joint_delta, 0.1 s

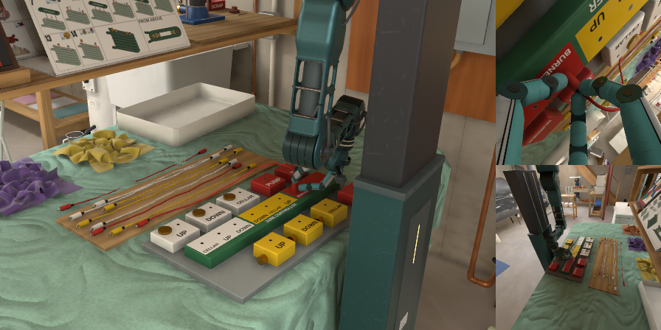R joints 84 -18 117 6 -104 -106, 209 -136 872, 66 32 -68, 63 25 73, 12, tips 0 -23 153, 8 5 149, -9 5 149. Torso joints 774. Base. Camera -490 1075 1549, 53 -74 -42, -81 -59 2

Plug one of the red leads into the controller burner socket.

R499500496500504501501t500502500i503501502m496503503
